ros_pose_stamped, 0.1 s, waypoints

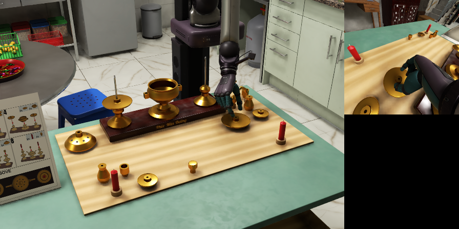R 572 -127 67, 36 22 -91, 52 -85 0, 27, tips 15 18 124, 15 76 126, 6 44 74, -10 40 66, -21 39 59. Base. Camera 1683 -828 809, -80 32 -50, 39 92 -3
pose: {position: {x: 0.5724, y: -0.1270, z: 0.0668}, orientation: {x: -0.940, y: -0.264, z: -0.207, w: 0.057}}
gripper: {position: 0.0269}
thumb: {thumb_x: 0.0155, thumb_y: 0.0178, thumb_z: 0.1243}
index: {index_x: 0.0153, index_y: 0.0756, index_z: 0.1255}
middle: {middle_x: 0.0058, middle_y: 0.0437, middle_z: 0.0742}
ring: {ring_x: -0.0102, ring_y: 0.0402, ring_z: 0.0658}
little: {little_x: -0.0210, little_y: 0.0389, little_z: 0.0592}
base: {forward: 0.0000, left: 0.0000, turn_left: 0.000}

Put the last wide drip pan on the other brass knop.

pose: {position: {x: 0.5720, y: -0.1279, z: 0.0628}, orientation: {x: -0.940, y: -0.264, z: -0.207, w: 0.057}}
gripper: {position: 0.0267}
thumb: {thumb_x: 0.0154, thumb_y: 0.0203, thumb_z: 0.1243}
index: {index_x: 0.0153, index_y: 0.0730, index_z: 0.1255}
middle: {middle_x: 0.0058, middle_y: 0.0439, middle_z: 0.0741}
ring: {ring_x: -0.0102, ring_y: 0.0401, ring_z: 0.0657}
little: {little_x: -0.0209, little_y: 0.0388, little_z: 0.0595}
base: {forward: 0.0001, left: 0.0009, turn_left: 0.000}
